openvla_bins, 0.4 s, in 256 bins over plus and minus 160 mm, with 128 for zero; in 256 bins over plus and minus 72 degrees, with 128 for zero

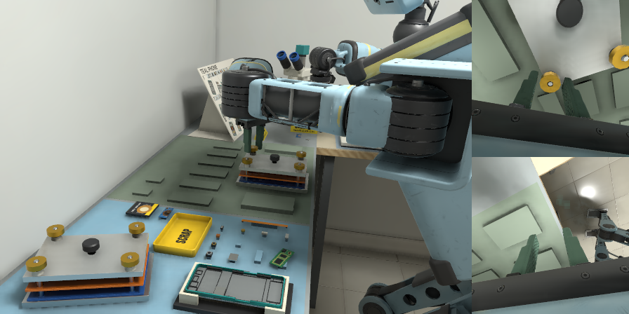R 276 -126 1340, -3 94 35, 92 17 -37, 38. L 52 -31 1174, -3 94 35, -72 22 -65, 38. Base. Camera 1221, 3 -94 -35

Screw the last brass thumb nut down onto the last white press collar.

128 128 128 128 128 128 88 128 128 127 130 49 99 88 128 128 128
